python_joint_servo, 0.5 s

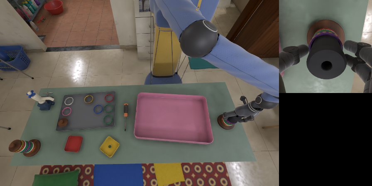R joints 90 -10 -114 69 -67 7 85, 754 279 89, 0 1 -100, 6 100 1, 67, tips 0 -45 173, 15 45 175, -15 44 175. Torso joints 820. Base. Camera 997 -295 914, -48 -3 -88, 1 100 -4
arm.servo_j([1.564, -0.180, -1.988, 1.212, -1.169, 0.127, 1.479])
arm.gripper.move(0.067)
arm.move_thumb(0.000, -0.045, 0.173)
arm.move_index(0.015, 0.045, 0.175)
arm.move_middle(-0.015, 0.044, 0.175)
torso.move(0.820)
base.move(0.000, 0.000, 0.000)

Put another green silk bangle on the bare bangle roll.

arm.servo_j([1.598, -0.167, -1.958, 1.242, -1.199, 0.139, 1.490])
arm.gripper.move(0.068)
arm.move_thumb(0.000, -0.046, 0.173)
